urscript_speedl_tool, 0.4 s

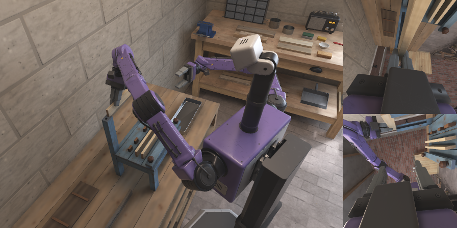R 36 786 1075, -64 0 -77, 0 100 0, 66. L -249 743 850, -22 85 -47, 91 0 -42, 11. Base. Camera 1196, 0 69 72, 100 0 0

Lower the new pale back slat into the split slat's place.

speedl(in_tool([0.000, 0.000, 0.000, 0.00, 0.00, 0.00]), a=5) # right
rq_move(75) # right
speedl(in_tool([0.029, 0.000, 0.054, 0.00, 0.04, 0.00]), a=5) # left
rq_move(255) # left
set_base([0.000, 0.000, 0.000])
